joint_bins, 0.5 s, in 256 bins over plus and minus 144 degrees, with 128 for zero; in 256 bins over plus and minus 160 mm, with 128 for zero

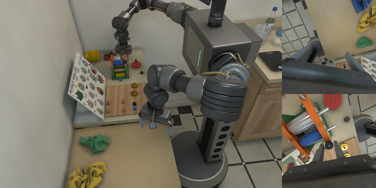R joints 100 56 -117 106 -70 0 65, 471 -413 145, 0 0 -100, -96 28 0, 32. L joints 137 49 -130 132 -69 19 -136, 401 340 313, 1 0 -100, 84 -54 1, 110. Torso joints 846. Base. Camera 508 874 1059, -7 -71 -70, -99 16 -6

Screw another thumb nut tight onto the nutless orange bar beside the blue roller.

130 127 124 128 130 128 71 74 128 128 128 128 128 128 128 255 130 128 128 128
